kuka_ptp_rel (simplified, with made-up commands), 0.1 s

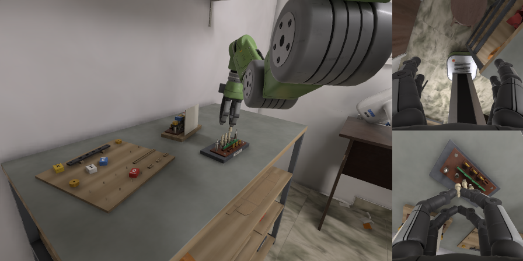R joints 81 -1 52 57 133 140 -52, 181 -639 105, 10 2 -99, -17 98 0, 3, tips 18 -7 146, 18 11 146, -18 6 145, -18 -6 145. L joints -18 -22 83 57 108 162 -145, 452 78 191, 0 0 -100, 0 -100 0, 126, tips 18 74 147, 18 -74 147, -18 -74 147, -18 74 147. Torso joints 812. Base. Camera 190 102 357, 13 -92 -37, -99 -16 6

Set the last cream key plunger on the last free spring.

R: PTP_REL {A1 0.21, A2 0.26, A3 -0.97, A4 0.09, A5 0.75, A6 -1.10, A7 0.49}
R: GRIP(0.0)
